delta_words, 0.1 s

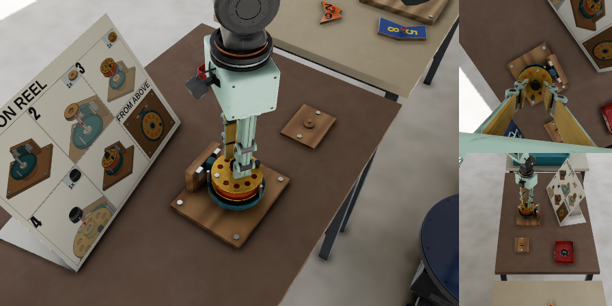R 20 629 523, 0 100 0, -32 0 95, 38. Camera 760, 1 76 65, 100 -1 0

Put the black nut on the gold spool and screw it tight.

R right 0 ccw 15
